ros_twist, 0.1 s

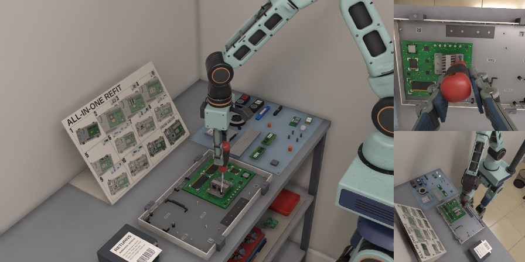R 440 158 186, 0 -2 -100, -30 95 -2, 30. Base. Camera -136 1072 1077, 47 -65 -60, -83 -56 -3

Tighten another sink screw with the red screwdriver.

twist: {linear: {x: 0.000, y: 0.000, z: 0.000}, angular: {x: 0.00, y: 0.01, z: -0.38}}
gripper: {position: 0.021}
cmd_vel: {linear: {x: 0.000, y: 0.000}, angular: {z: 0.00}}
